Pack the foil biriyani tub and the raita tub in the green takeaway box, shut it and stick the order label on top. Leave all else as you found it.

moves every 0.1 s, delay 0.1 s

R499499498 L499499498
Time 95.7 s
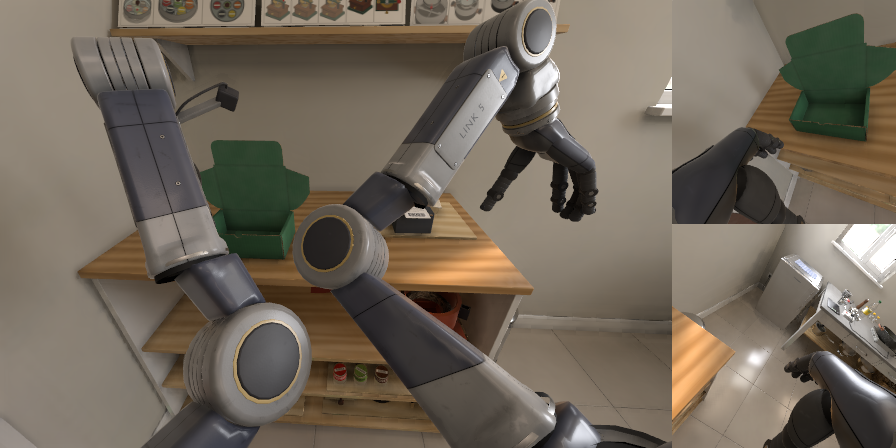C528 R575542345496600503600504498096t515488623i521606624m504606625r487607622l472604602e502542313 L439549353514599508567497426096t515512623i521394624m504394625r487393622l472396602e480555288

R500498499 L499498499
R500494499e500495500 L499494499e499495501
R500489498e500490500 L500489498e500490500
R499484498e500486500 L500484498e500485500
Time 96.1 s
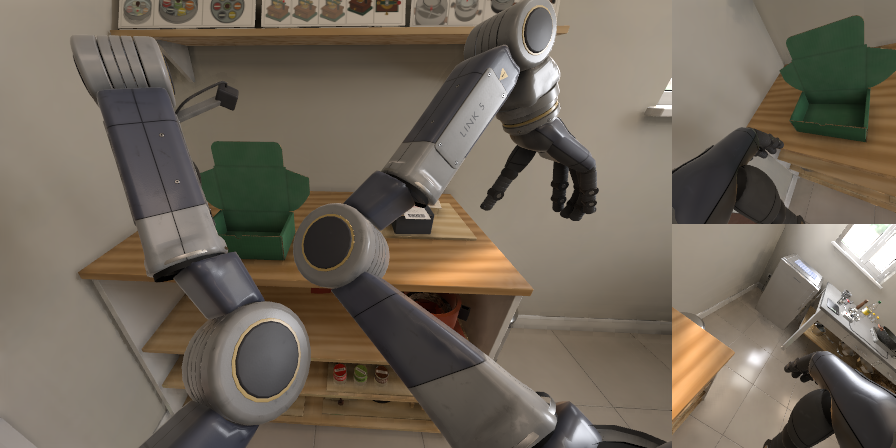C529 R575542345496600503600504498096t515488623i521606624m504606625r487607622l472604602e502543313 L439549353514599508567497426096t515512623i521394624m504394625r487393622l472396602e480555288

R499480498e501483501 L500480498e498482501
R500476499e502479501 L499476499e497478501
R500475499e502478501 L499476499e497477501
R499478498e500479500 L499478498e499479500
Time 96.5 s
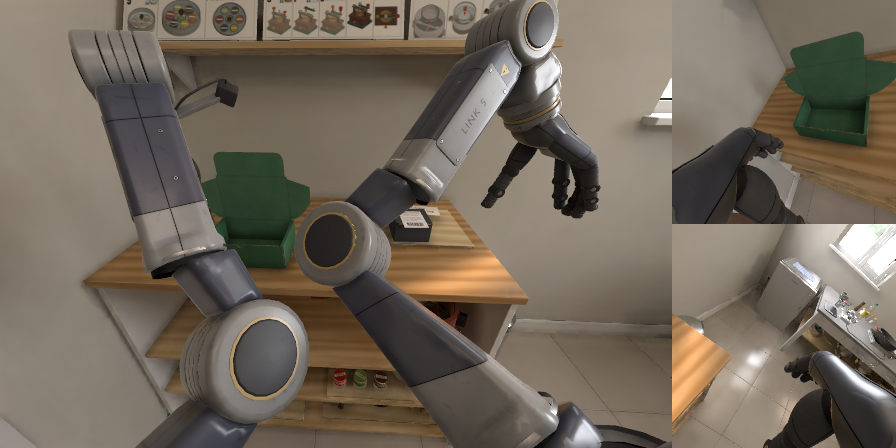C528 R575540345497600503600504498096t515488623i521606624m504606625r487607622l472604602e503543313 L439547353514599508567497426096t515512623i521394624m504394625r487393622l472396602e479555288

R499478498e500480500 L500479498e499479500
R499480499e500482500 L500480499e499481500
R499482499e500483501 L500482499e499482501
R499481499e499482500 L499481498e499481501
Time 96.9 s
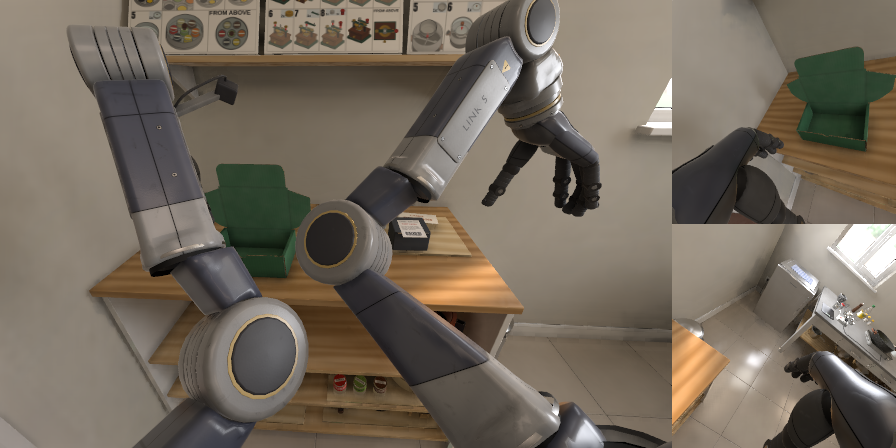C528 R575540345496600503600504498096t515488623i521606624m504606625r487607622l472604602e503541313 L439547353514599508567497426096t515512623i521394624m504394625r487393622l472396602e479553288

R500480498e499481500 L499480498e499481501
R500477498e500479500 L500477498e499479501
R499477498e500479501 L500477498e499478500
R499478498e500479500 L499478498e499478500
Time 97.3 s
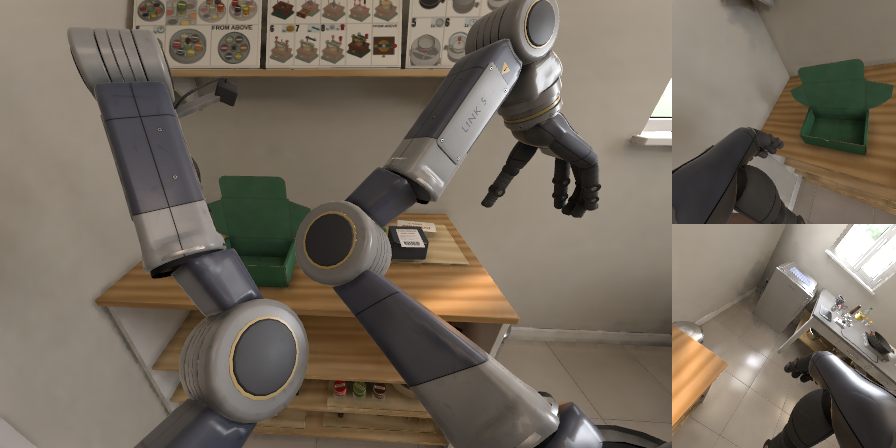C528 R575540345496600503600504498096t515488623i521606624m504606625r487607622l472604602e503542313 L439547353514599508567497426096t515512623i521394624m504394625r487393622l472396602e479555288

R499480498e500481500 L499481499e499480500
R499481499e500483501 L499482499e499482501
R500479499e500481501 L500479498e499480501
R500477498e500479500 L500477498e499478501
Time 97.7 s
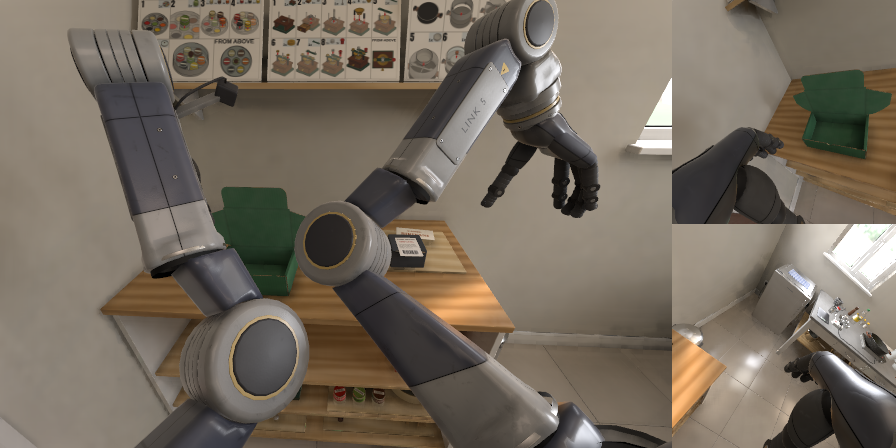C528 R575540345496600503600504498096t515488623i521606624m504606625r487607622l472604602e503543313 L439548353514599508567497426096t515512623i521394624m504394625r487393622l472396602e479555288

R500478498e500479500 L500478498e499478500
R499479498e500481500 L499480498e499480501
R499480498e500481500 L499480499e498481501
R499480498e500482500 L499480499e498481501
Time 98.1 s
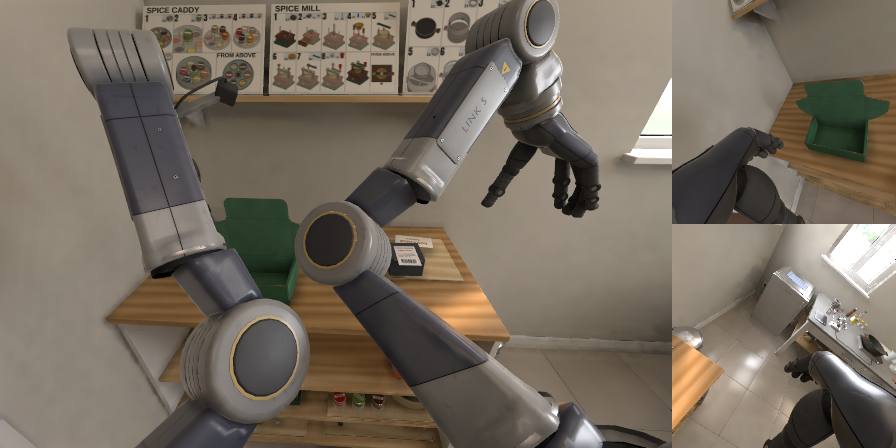C528 R575540345496600503600504498096t515488623i521606624m504606625r487607622l472604602e503542313 L439547353514599508567497426096t515512623i521394624m504394625r487393622l472396602e479555288

R499481499e500483501 L499481498e499482501
R500484499e498484501 L499485498e501484500
R500490498e498489500 L500490498e501489500
R499495498e499495500 L500495498
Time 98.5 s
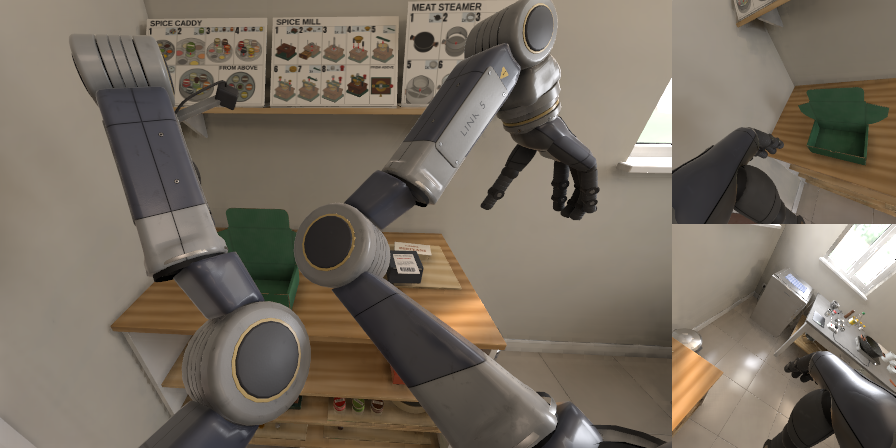C528 R575542345496600503600504498096t515488623i521606624m504606625r487607622l472604602e503543313 L439549353514599508567497426096t515512623i521394624m504394625r487393622l472396602e480556288

hold
hold
hold
hold
hold
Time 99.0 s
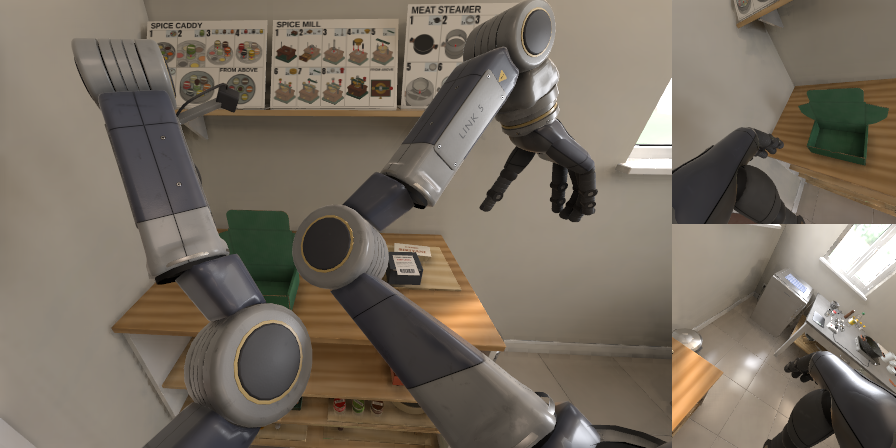C529 R575542345496600503600504498096t515488623i521606624m504606625r487607622l472604602e502542313 L439549353514599508567497426096t515512623i521394624m504394625r487393622l472396602e480555287

R500499498
R500500500501500500500
R500503504503501500500e502507504
R501505507504501499500e503512507
R501507510505501499500e504514508
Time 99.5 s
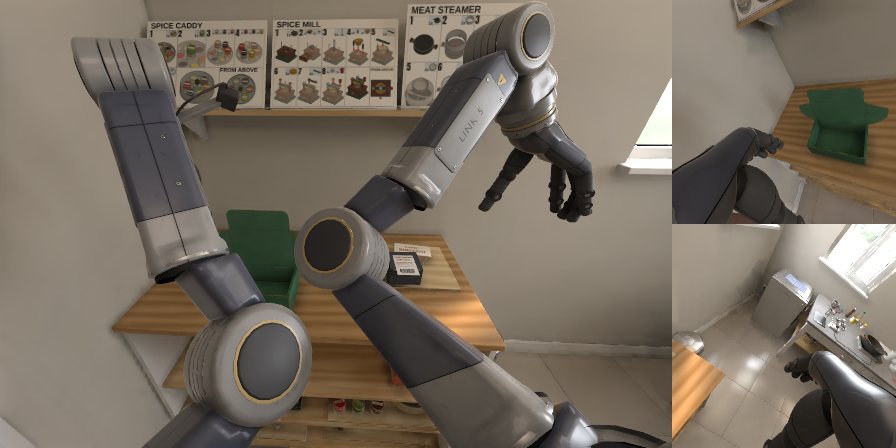C528 R575543347497600506600504498096t515488623i521606624m504606625r487607622l472604602e503543314 L439549353514599508567497426096t515512623i521394624m504394625r487393622l472396602e480555288

R501508513506501499500e505518509
R502510515508501499500e507523511
R503512518509501499500e509526512
R504514521510500499500e511529512
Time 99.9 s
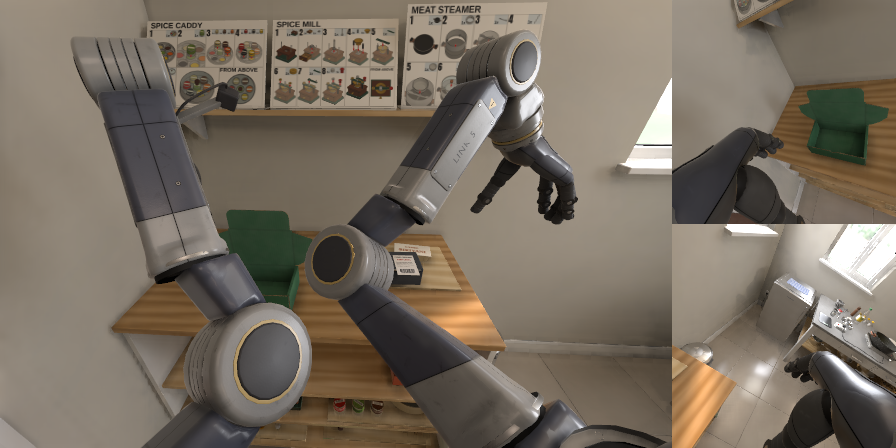C528 R576547354498599516600502497096t515488623i521606624m504606625r487607622l472604602e505551318 L439549353514599508567497426096t515512623i521394624m504394625r487393622l472396602e480555287

R504516523510500499500e514532512
R504518524511499499500e515534511
R503520525512498500500e518539509
R502522525512497500500e520540507
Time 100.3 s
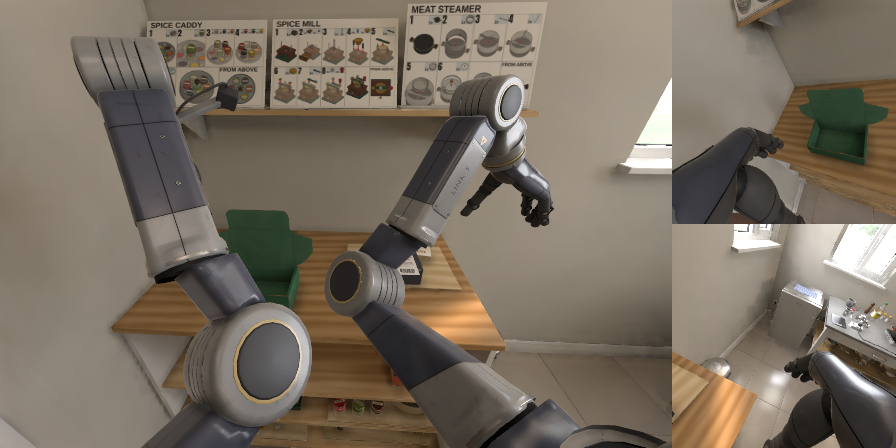C529 R578556368499594534600502498096t515488623i521606624m504606625r487607622l472604602e513569324 L439549353514599508567497426096t515512623i521394624m504394625r487393622l472396602e480555287

R501524525511496501500e521540504
R499527525510495502500e524544501
R497530523510494503500e527544498
R495533521509492503500e527544494
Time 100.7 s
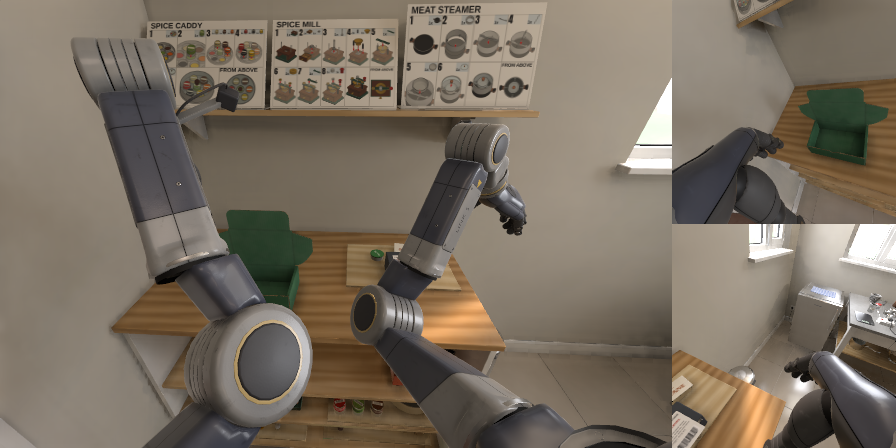C529 R578569380494588548600504506096t515488623i521606624m504606625r487607622l472604602e523588324 L439549353514599508567497426096t515512623i521394624m504394625r487393622l472396602e480555287

R494534519507489503500e528542490
R492534515504487503500e529540487
R491535511503485503500e530537484 L499499498
R488538507501483504500e529536481
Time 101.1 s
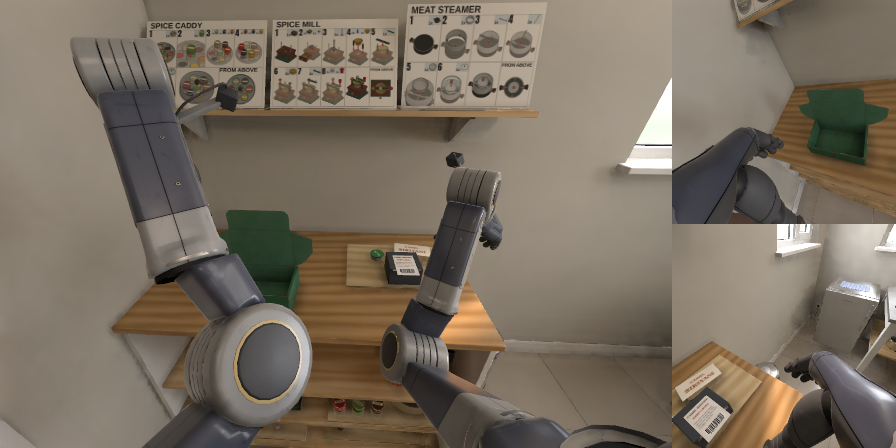C529 R574585388481584551597507525096t515488623i521606624m504606625r487607622l472604602e536606319 L439549353514599508567497426096t515512623i521394624m504394625r487393622l472396602e480555287

R486539503500481504500e528533479
R486536500499478501500e528529478
R490531498498473495500e529522479
R495526495497469490500e529517480
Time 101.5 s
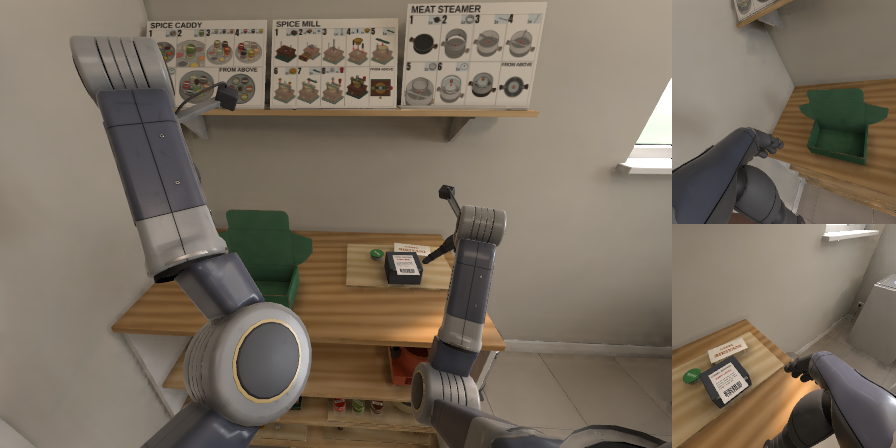C529 R568601388465585540583508556096t515488623i521606624m504606625r487607622l472604602e549619309 L439549353514599508567497426096t515512623i521394624m504394625r487393622l472396602e480555287

R498523493498468488500e528514480
R497522491500469489500e525513480
R496521490501471491500e521512480
R495519489502474493500e518510481
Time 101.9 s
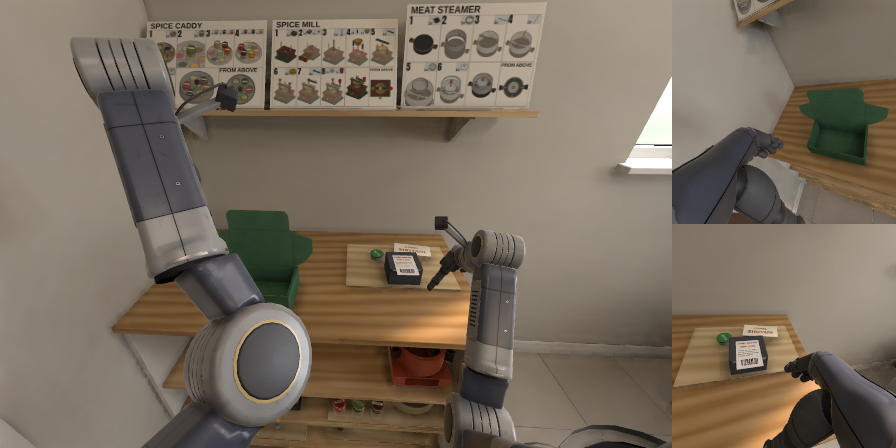C528 R567612385465591522549498587096t515488623i521606624m504606625r487607622l472604602e560625300 L439549353514599508567497426096t515512623i521394624m504394625r487393622l472396602e480555287

R495516488503477494500e514509482
R495514488503480495500e511507483
R495512489503483497500e509506485
R495509491504486498500e507505487
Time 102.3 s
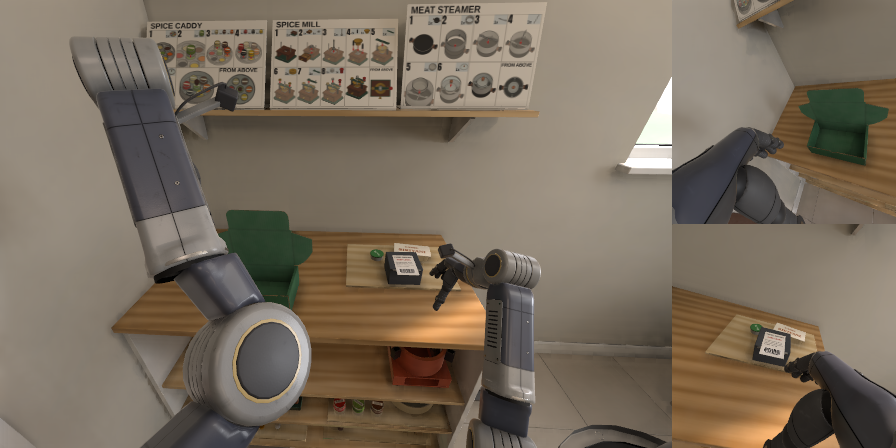C528 R565619380467593515522492597096t515488623i521606624m504606625r487607622l472604602e564628294 L439549353514599508567497426096t515512623i521394624m504394625r487393622l472396602e480555287

R495507492503489499500e505504490
R496505494502492499500e504502493
R498503495502494499500e503502495
hold
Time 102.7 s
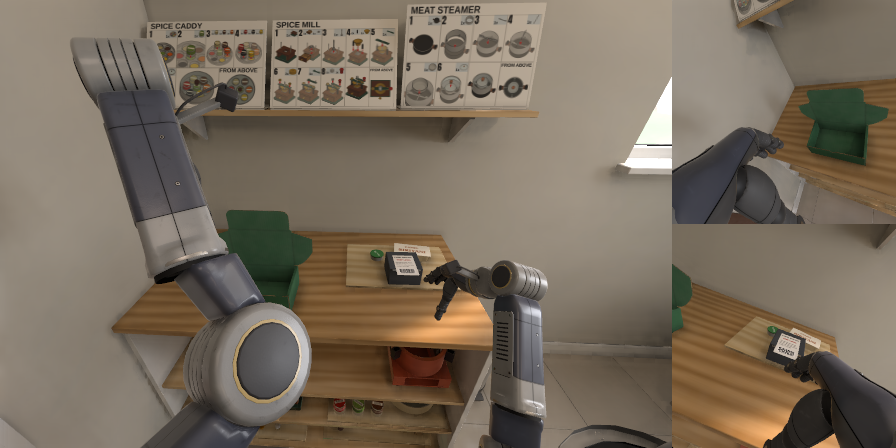C528 R564622378466593514507488599096t515488623i521606624m504606625r487607622l472604602e567630289 L439549353514599508567497426096t515512623i521394624m504394625r487393622l472396602e480555288

R499499498
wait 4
R499499498
R499498497
hold
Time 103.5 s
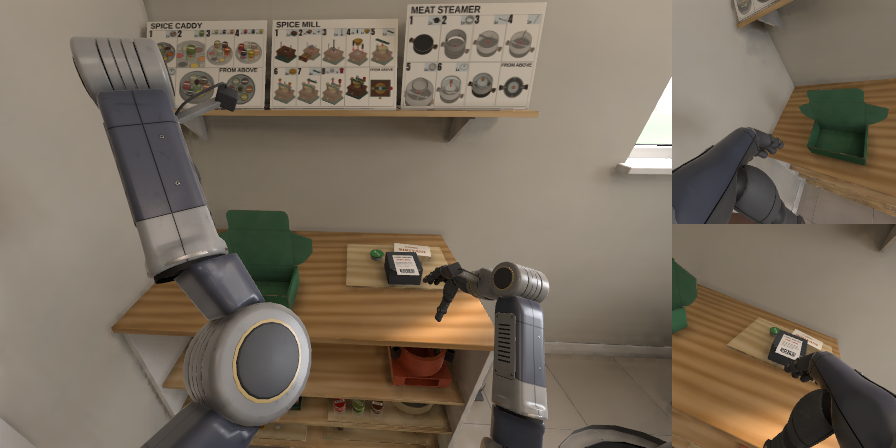C528 R563622377466593514505487599096t515488623i521606624m504606625r487607622l472604602e567630289 L439549353514599508567497426096t515512623i521394624m504394625r487393622l472396602e480555288

hold
hold
L500501499
L501507501502500498500
L502517505504501494500
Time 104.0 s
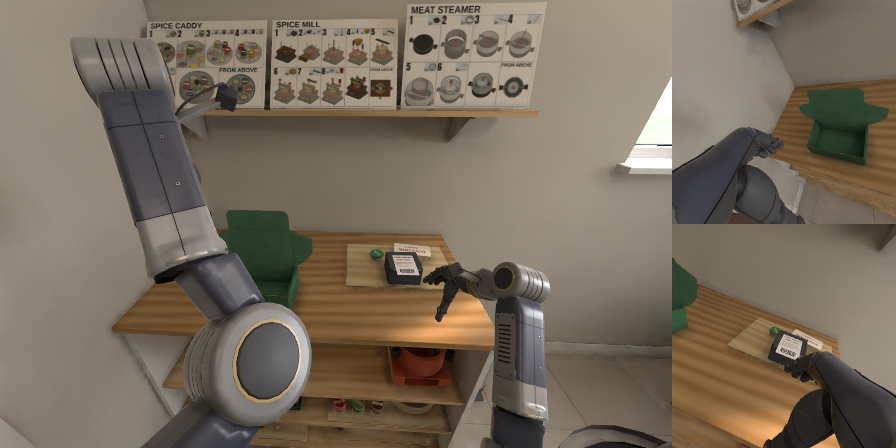C528 R563622377466593514505487599096t515488623i521606624m504606625r487607622l472604602e567630289 L439549353514599508567497426096t515512623i521394624m504394625r487393622l472396602e480555288

L502527509505501491500
L501537510507499489500e508522498
L499546509508497486500e513527495
L495552505510494485500e513532492
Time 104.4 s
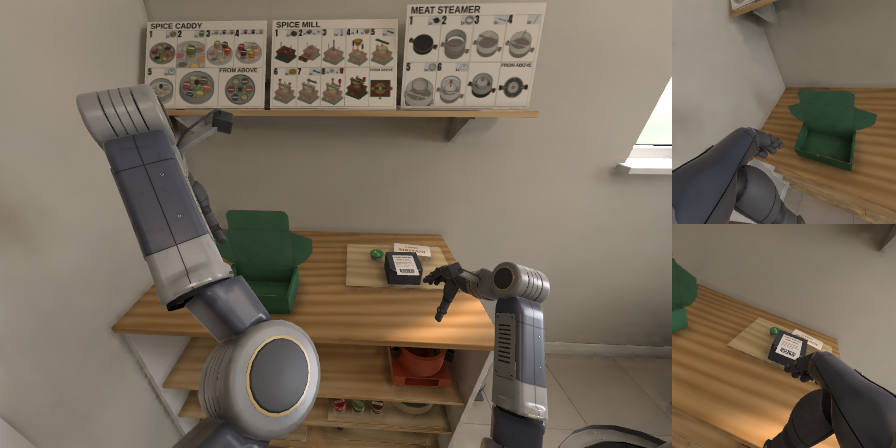C528 R563622377466593514505487599096t515488623i521606624m504606625r487607622l472604602e567630289 L440561358526595516566495425096t515512623i521394624m504394625r487393622l472396602e482563287

L488557500510490485500e511536491
L479559492510486487500e510539488
L470559482510483489500e510540485
L461555473510480491500e508541483
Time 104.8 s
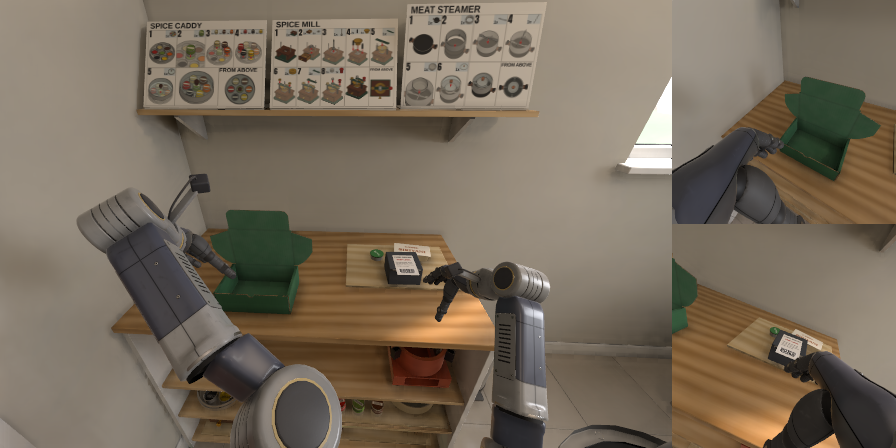C529 R563622377466593514505487599096t515488623i521606624m504606625r487607622l472604602e567630289 L436586359542584535574490434096t515512623i521394624m504394625r487393622l472396602e488578283

L455549464509478495500e505538482
L452540457508478499500e503534482
L453530453507479501500e502530483
L457521453506480503500e500525484
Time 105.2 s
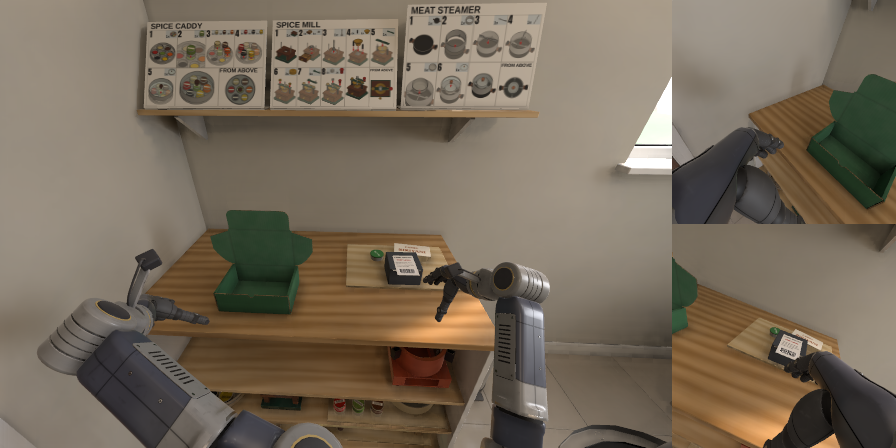C528 R563622377466593514505487599096t515488623i521606624m504606625r487607622l472604602e567630289 L417607345534574559591491459096t515512623i521394624m504394625r487393622l472396602e490595275

L464512458505484504500
L473506467503488504500
L483503479501492503500
L492501490500496502500
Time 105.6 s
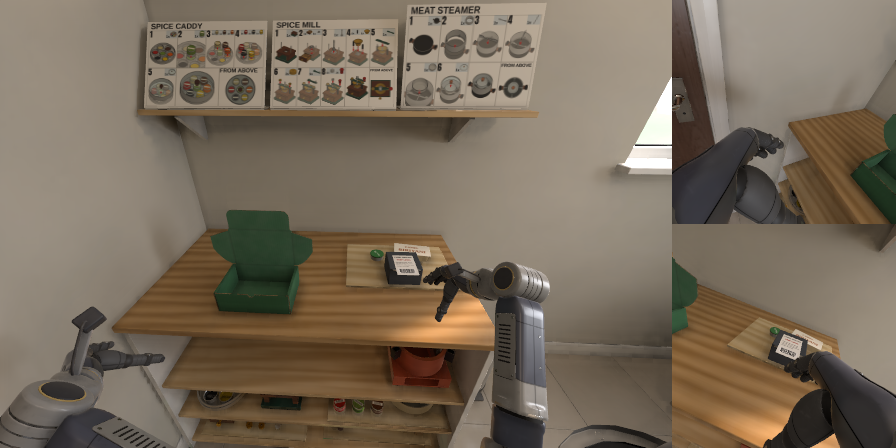C528 R563622377466593514505487599096t515488623i521606624m504606625r487607622l472604602e567630289 L400613328514570571598498483096t515512623i521394624m504394625r487393622l472396602e490604269

L498500496
L500500498500500500500
hold
hold
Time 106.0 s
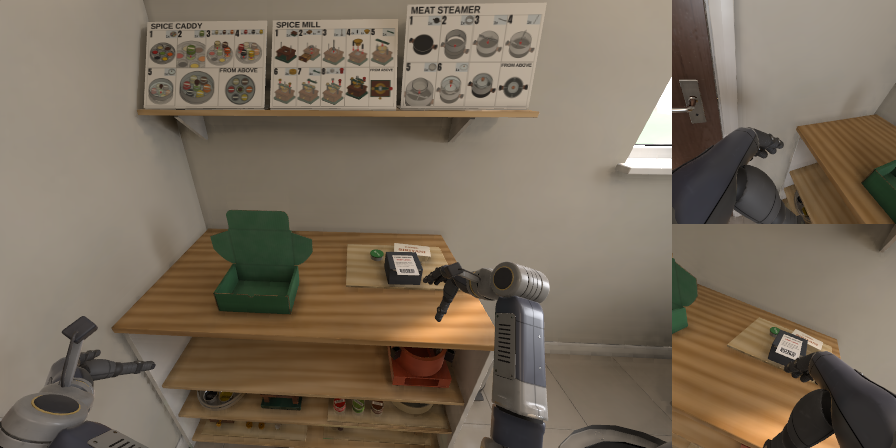C528 R563622377466593514505487599096t515488623i521606624m504606625r487607622l472604602e567630289 L399613325510570571599500486096t515512623i521394624m504394625r487393622l472396602e490605268

L499499499
Le498503499
Le490518492
Le482532486
Le477535483
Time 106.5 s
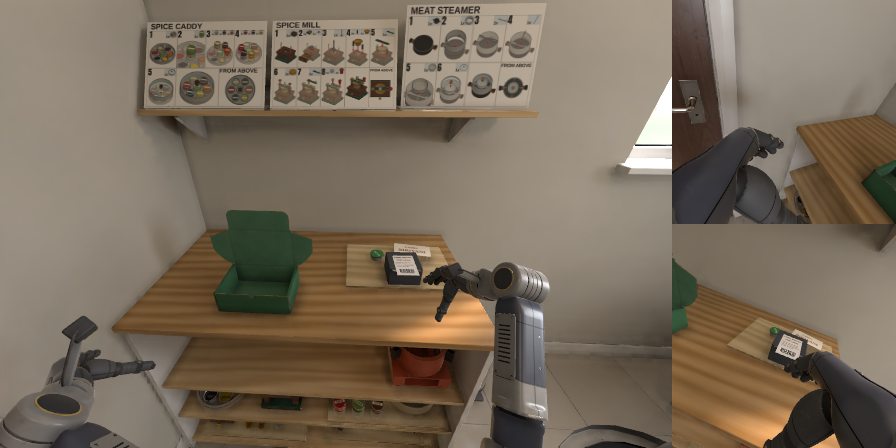C528 R563622377466593514505487599096t515488623i521606624m504606625r487607622l472604602e567630289 L398613326510570571599500486096t515512623i521394624m504394625r487393622l472396602e488609266

Le474533482
Le473530482
Le472526483
Le472523483
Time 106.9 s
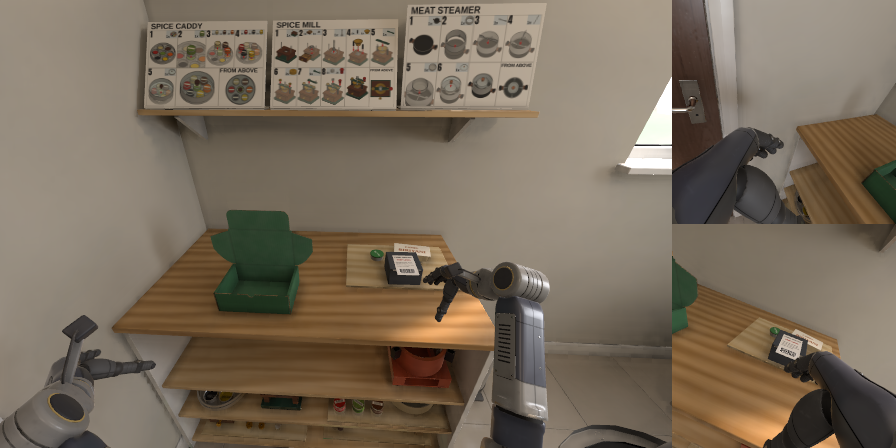C528 R563622377466593514505487599096t515488623i521606624m504606625r487607622l472604602e567630289 L398613326510570571599500486096t515512623i521394624m504394625r487393622l472396602e478623258

Le472520484
Le473516485
Le474513487
Le475511488
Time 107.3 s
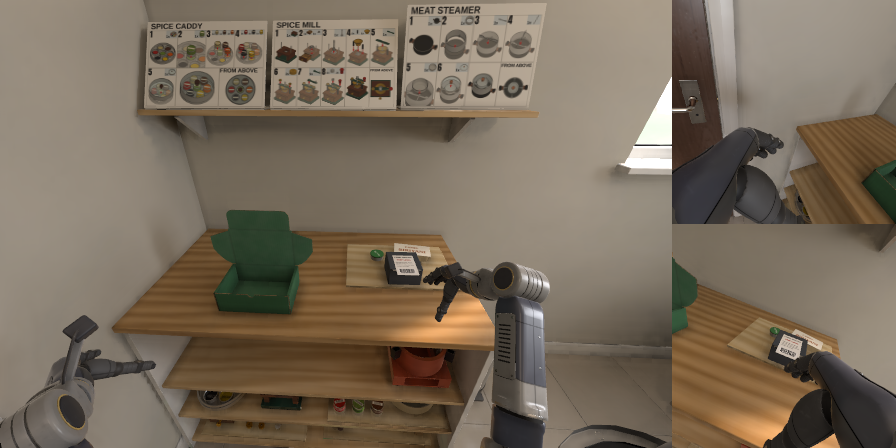C528 R564622377466593514505487599096t515488623i521606624m504606625r487607622l472604602e567630289 L399613326510570571599500486096t515512623i521394624m504394625r487393622l472396602e463634250

Le477509489
Le479507490
Le482505491
hold
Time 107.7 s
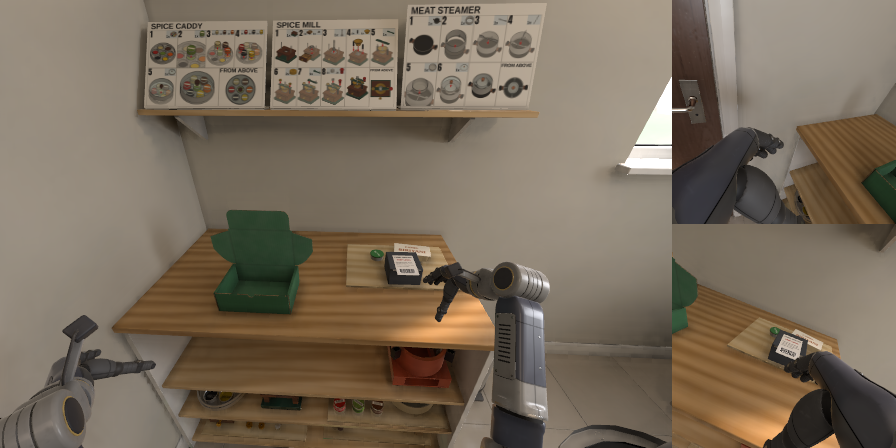C528 R564622377466593514505487599096t515488623i521606624m504606625r487607622l472604602e567630289 L399613326510570571599500486096t515512623i521394624m504394625r487393622l472396602e455636246

hold
hold
B503499500
B511497500
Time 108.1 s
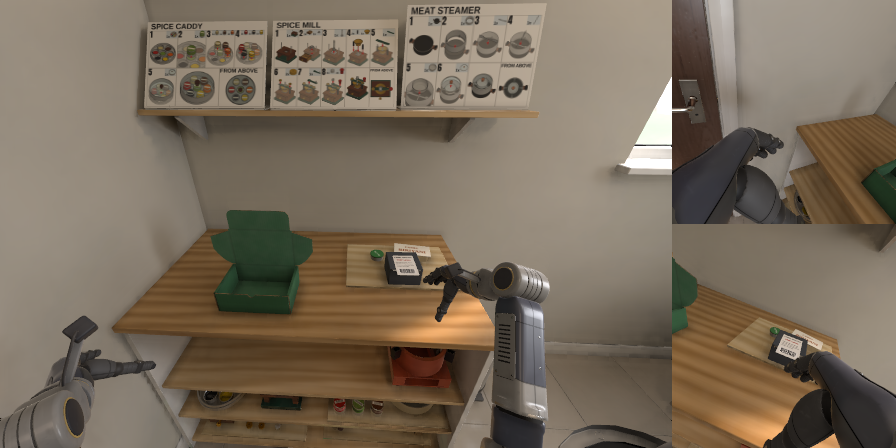C528 R564622377466593514505487599096t515488623i521606624m504606625r487607622l472604602e567630289 L399614326510570571599500486096t515512623i521394624m504394625r487393622l472396602e453637244

B520495499
B530493499
B538490499
B544488499
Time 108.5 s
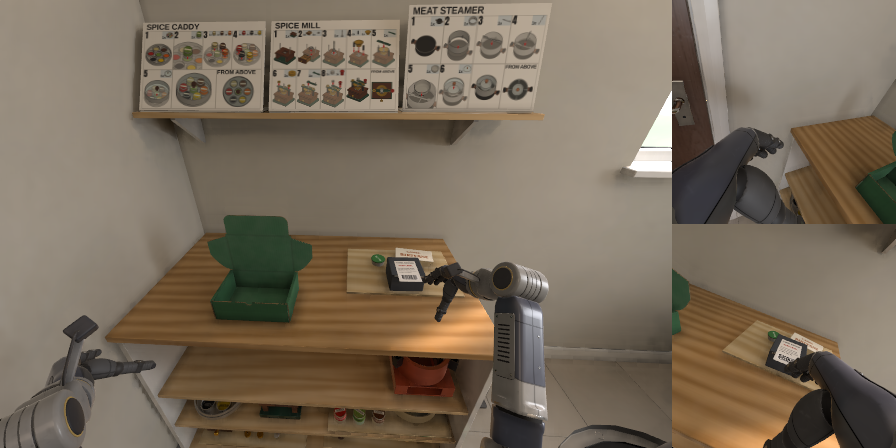C528 R563622378466593514505487599096t515488623i521606624m504606625r487607622l472604602e567630290 L399613326510569571599500486096t515512623i521394624m504394625r487393622l472396602e453637246

B549487499
B553487499
B554486499
B554486499
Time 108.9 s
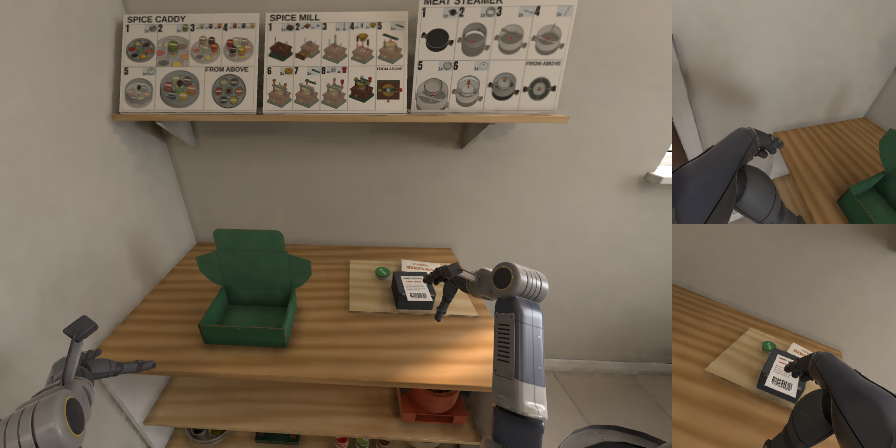C528 R563622378466593514505487599096t515488623i521606624m504606625r487607622l472604602e567630286 L398613326510570571599500486096t515512623i521394624m504394625r487393622l472396602e453637242

B553487499
B549488499
B543489499
B537490499
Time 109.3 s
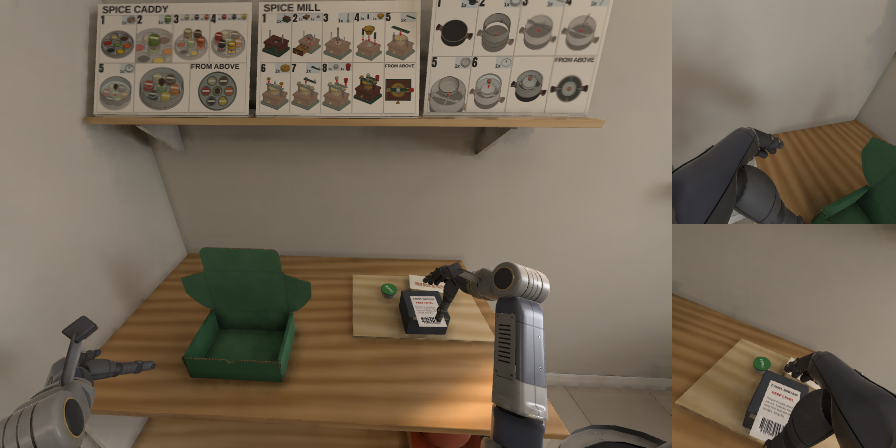C529 R564622377466593514505487599096t515488623i521606624m504606625r487607622l472604602e567630285 L399614325510570571599500486096t515512623i521394624m504394625r487393622l472396602e453637241

B529492499
B520495499
B511498500
hold
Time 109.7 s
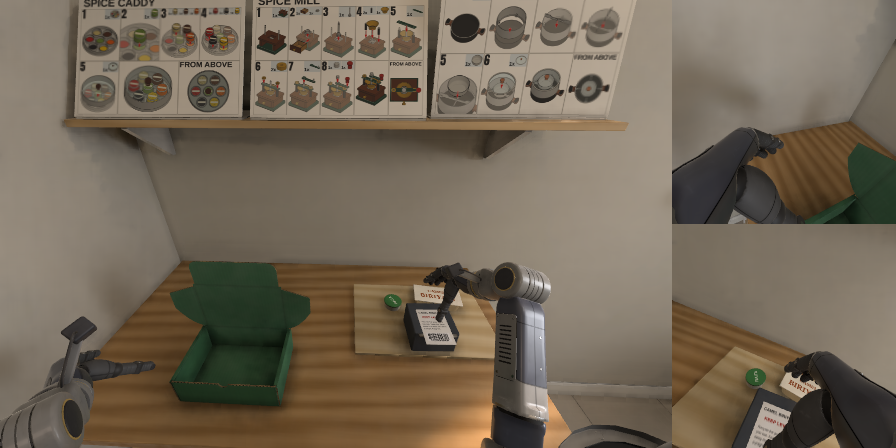C529 R564622376466593514505487599096t515488623i521606624m504606625r487607622l472604602e567630287 L399614325510570571599500486096t515512623i521394624m504394625r487393622l472396602e453637242

hold
hold
hold
hold
